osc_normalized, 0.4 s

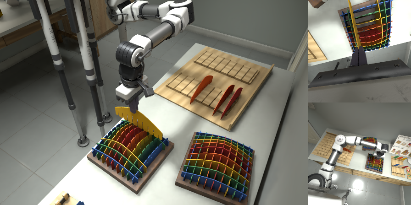R 599 -414 1028, 1 0 -100, -7 -100 0, 1. Base. Camera 965 -888 1631, -37 62 -69, 85 52 1

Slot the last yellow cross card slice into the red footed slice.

[0.000, -0.001, -0.182, 0.000, 0.000, 0.000, 0.99, 0.000, 0.000, 0.000]
